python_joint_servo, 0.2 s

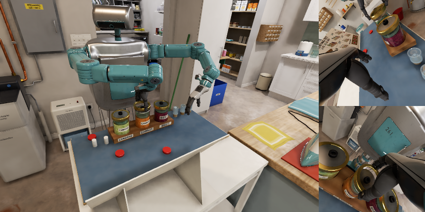R joints 96 4 -90 66 125 -106 -112, 405 -12 1067, -1 1 -100, -100 2 1, 83, tips 15 0 124, 21 97 125, 4 97 125. L joints 107 56 -113 88 129 -53 -59, 502 261 1024, 0 -1 -100, -27 96 -1, 96, tips 15 13 123, 21 -106 124, 4 -107 125. Torso joints 355. Base. Camera 1086 -331 1480, -74 46 -49, 51 86 4
right.servo_j([1.674, 0.071, -1.566, 1.154, 2.181, -1.851, -1.946])
right.gripper.move(0.083)
right.move_thumb(0.015, 0.000, 0.124)
right.move_index(0.021, 0.097, 0.125)
right.move_middle(0.004, 0.097, 0.125)
left.servo_j([1.861, 0.985, -1.979, 1.542, 2.259, -0.924, -1.034])
left.gripper.move(0.096)
left.move_thumb(0.015, 0.013, 0.123)
left.move_index(0.021, -0.106, 0.124)
left.move_middle(0.004, -0.107, 0.125)
torso.move(0.355)
base.move(0.000, 0.000, 0.000)

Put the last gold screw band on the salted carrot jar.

right.servo_j([1.651, 0.078, -1.569, 1.166, 2.160, -1.829, -1.956])
right.gripper.move(0.067)
right.move_thumb(0.016, 0.014, 0.125)
right.move_index(0.021, 0.088, 0.126)
right.move_middle(0.004, 0.093, 0.125)
left.servo_j([1.861, 0.985, -1.979, 1.543, 2.258, -0.923, -1.033])
left.move_middle(0.005, -0.107, 0.125)
